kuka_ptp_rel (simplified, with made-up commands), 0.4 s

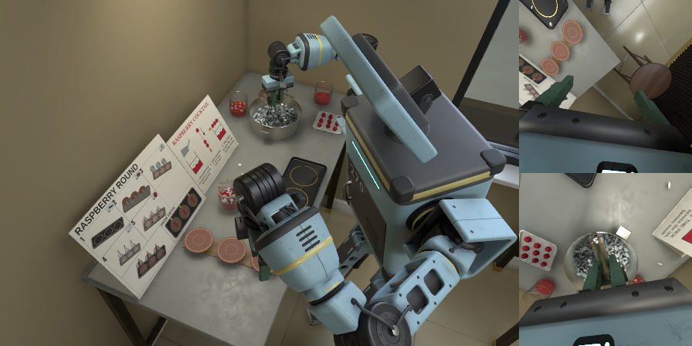R joints 103 119 -89 121 -88 92 -98, 194 -572 1042, 0 2 -100, 99 17 0, 15. L joints 115 35 -70 95 104 -116 65, 440 180 1247, 0 0 -100, 1 100 0, 110. Torso joints 499. Base. Camera 542 608 1970, -16 -66 -74, -98 22 1

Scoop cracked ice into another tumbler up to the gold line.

R: PTP_REL {A1 -0.46, A2 1.36, A3 3.93, A4 -8.56, A5 15.61, A6 8.14, A7 -7.73}
R: GRIP(0.0)
L: PTP_REL {A1 -0.28, A2 0.01, A3 -0.12, A4 -0.09, A5 -0.12, A6 0.13, A7 -0.16}
SET_torso({t1 0.9})
